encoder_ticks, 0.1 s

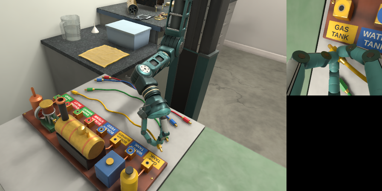R joints -13 1 91 67 -60 95, 447 233 63, 26 46 -85, -18 -84 -51, 2, tips 0 0 143, 12 7 150, -12 7 150. Torso joints 833. Base. Camera 806 468 581, -59 -53 -61, -69 72 5
1901,2057,3081,2812,1363,3131,2,0,0,143,12,7,150,-12,7,150,833,0,0,2048

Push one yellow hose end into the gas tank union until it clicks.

1867,2102,3103,2692,1303,3199,17,0,-1,144,-23,-8,119,24,-9,118,833,0,0,2048
